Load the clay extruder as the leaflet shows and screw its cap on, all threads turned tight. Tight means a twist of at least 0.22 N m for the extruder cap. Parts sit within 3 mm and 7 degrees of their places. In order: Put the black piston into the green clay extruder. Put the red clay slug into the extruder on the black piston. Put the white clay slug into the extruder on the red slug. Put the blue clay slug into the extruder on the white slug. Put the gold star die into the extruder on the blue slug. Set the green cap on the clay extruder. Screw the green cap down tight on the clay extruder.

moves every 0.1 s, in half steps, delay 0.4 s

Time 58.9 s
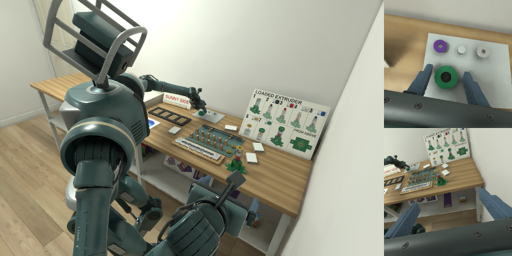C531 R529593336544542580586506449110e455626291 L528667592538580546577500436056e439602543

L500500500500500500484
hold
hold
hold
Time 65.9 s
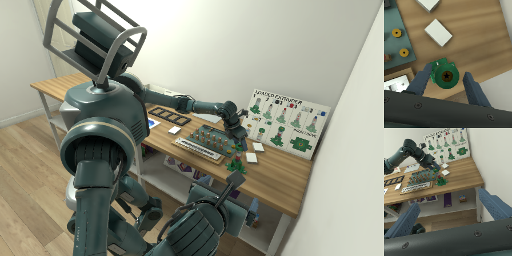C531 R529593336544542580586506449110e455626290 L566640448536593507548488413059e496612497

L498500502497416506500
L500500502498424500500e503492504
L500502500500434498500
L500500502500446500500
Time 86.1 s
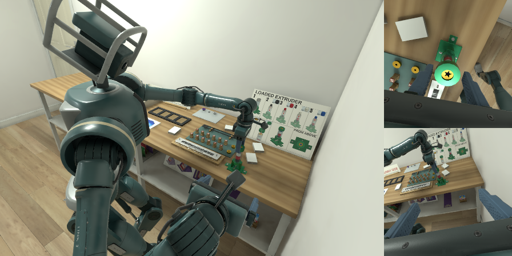C531 R529593336544542580586506449110e455626291 L564642447500600500469500405055e503597488

L500500500500392498500
L500500500500392498500
L500500500500392500500
L500500500498400500500
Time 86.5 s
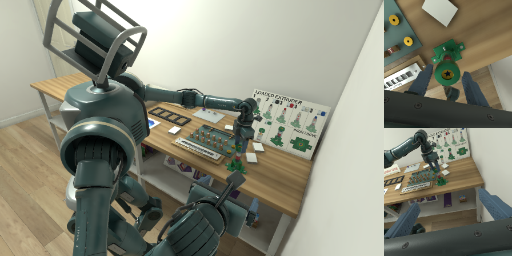C531 R529593336544542580586506449110e455626291 L564642447500600500537500407055e503600487

L500500500500434500500
hold
hold
hold
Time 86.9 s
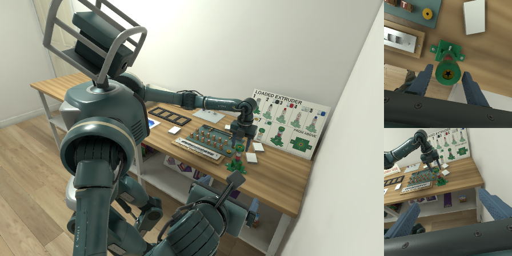C531 R529593336544542580586506449110e455626291 L564642447500600500592500460055e503602487

L500500500500494500500
L500500500500488500478
L500500500500490500500
hold
hold
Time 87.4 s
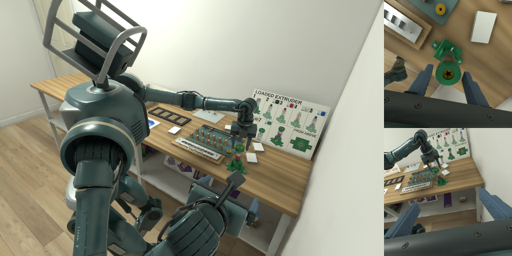C531 R529593336544542580586506449110e455626291 L564642447500600500598500479055e503602486

L498500500500506500500
L498502500500542500500
L498502500500580500500
L500502500500600502500
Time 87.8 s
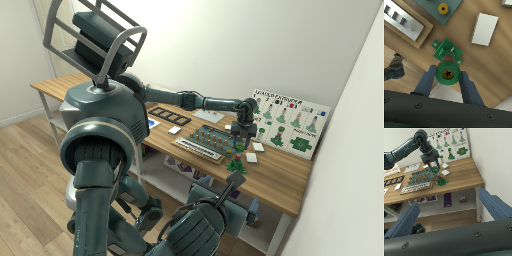C531 R529593336544542580586506449110e455626291 L564642447500600500599500485044e503602486

L500502500500604502500
L500502500502604502500e500494502
L500502500502604502500
L500502500502604502500
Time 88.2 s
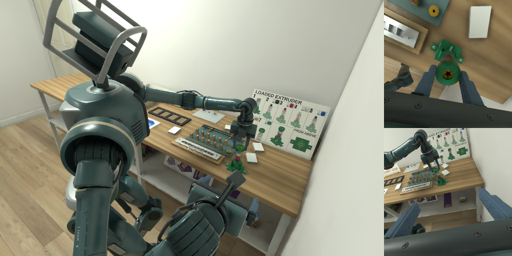C531 R529593336544542580586506449110e455626291 L564642447500600500590500457043e503602487

L500502500502602502500
L500502498502604502500
L500502498502604502500
L500502498502604500500
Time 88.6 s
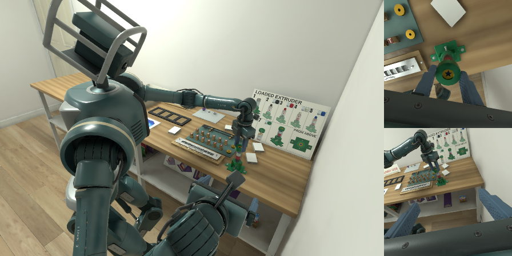C531 R529593336544542580586506449110e455626291 L564642447500600500535499406043e503600488

L500502498502604500500
L500502498502602500500
L500502498502604500500
L500502498502604500500e502498498
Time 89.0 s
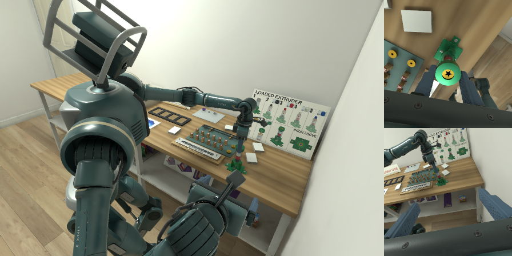C531 R529593336544542580586506449110e455626291 L564642447500600499462499407043e503598489

L499502496502604500500
L499502496502604500500
L497502496502604500500
L497502496502598500500
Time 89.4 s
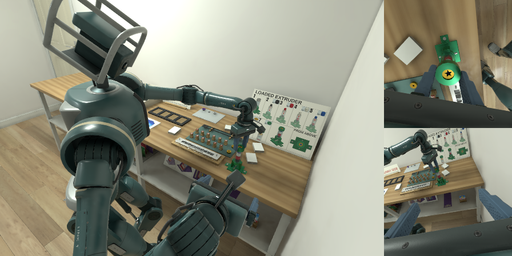C531 R529593336544542580586506449110e455626291 L564642447500600499405500468043e503595490

L497502496500588500500
L497502496500580502500
L498502498500574502500
L498502500500566502500
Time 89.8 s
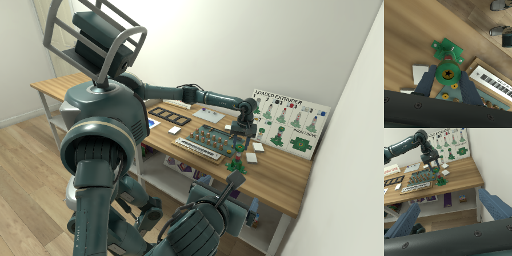C531 R529593336544542580586506449110e455626291 L565642447500600500406500533043e504594490

L500502500500560500500
L500500500500552500500
L500500500500544500500
L500500500500526500500
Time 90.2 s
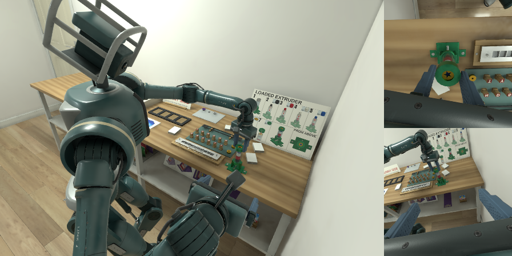C531 R529593336544542580586506449110e455626291 L564642447500600500439500579044e504593490

hold
L500500500500504500500
hold
hold
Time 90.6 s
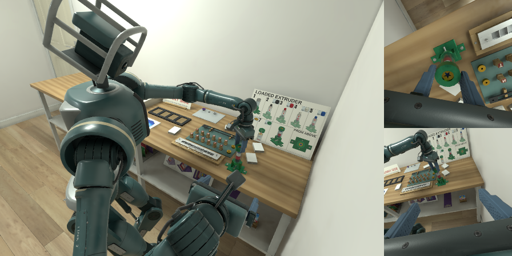C531 R529593336544542580586506449110e455626291 L564642447500600500471500596044e504592490

L500500500500502500516
hold
hold
hold
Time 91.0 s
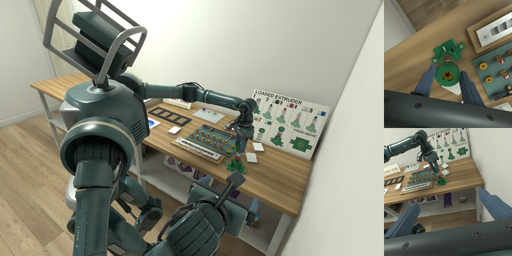C531 R529593336544542580586506449110e455626291 L564642447500600500475500597044e504592490

L500498500500500500530
L500486500
L500468500
L494448501
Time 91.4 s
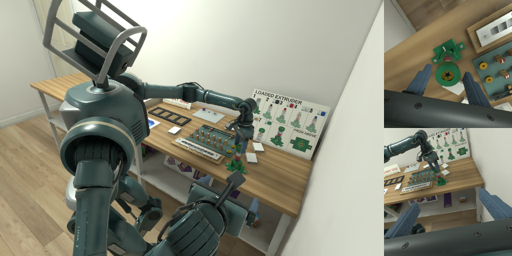C531 R529593336544542580586506449110e455626291 L564642447500600500476500597060e504592490

L486434502500500498500
L466440504498500486500e484488548
L449452509497500476500
L437470512494500473500
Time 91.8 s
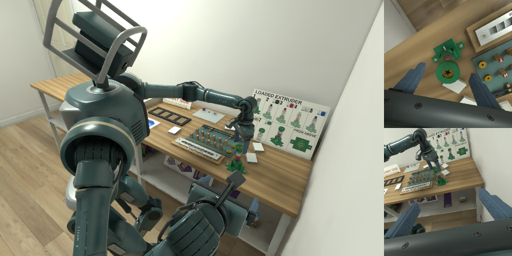C531 R529593336544542580586506449110e455626291 L564639447500600500476500597086e504591490

L439478510495500474500
L454486506496500482500
L472492504496500488500
L488498502
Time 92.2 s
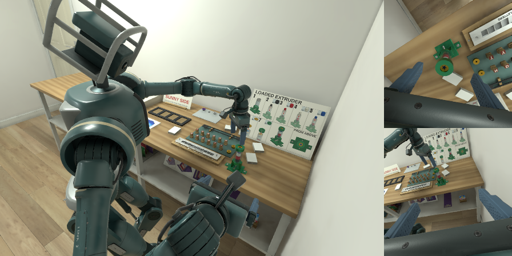C531 R529593336544541580586506449110e455626291 L558627448509600499476503597090e501588500

hold
hold
hold
hold
